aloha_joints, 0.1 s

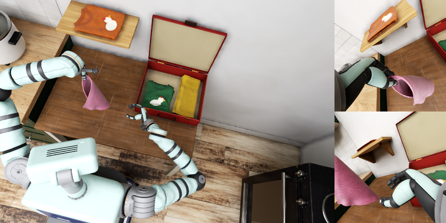R joints 40 57 -30 129 58 -39 109, 479 -59 990, 0 95 -32, 100 0 0, 36, tips 13 15 104, 17 63 105, 4 63 105. L joints 123 62 -73 97 140 -130 136, 512 149 1162, -15 -11 -98, -87 -46 19, 0, tips 11 -33 105, 18 -42 106, 4 -38 104. Torso joints 189. Base. Camera 75 -221 2036, 40 -2 -92, 23 -96 12
[2.146, 1.084, -1.266, 1.685, 2.444, -2.274, 2.366, 0.00, 0.011, -0.033, 0.105, 0.018, -0.042, 0.106, 0.004, -0.038, 0.104, 0.694, 0.999, -0.527, 2.254, 1.007, -0.681, 1.902, 0.44, 0.013, 0.015, 0.104, 0.017, 0.063, 0.105, 0.004, 0.063, 0.105, 0.189, 0.000, 0.000, 0.000]

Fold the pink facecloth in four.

[2.193, 1.046, -1.337, 1.630, 2.499, -2.334, 2.388, 0.00, 0.017, -0.066, 0.087, 0.015, -0.020, 0.094, 0.004, -0.030, 0.099, 0.693, 0.999, -0.526, 2.254, 1.008, -0.680, 1.901, 0.45, 0.013, 0.015, 0.104, 0.017, 0.064, 0.105, 0.004, 0.063, 0.105, 0.189, 0.000, 0.000, 0.000]
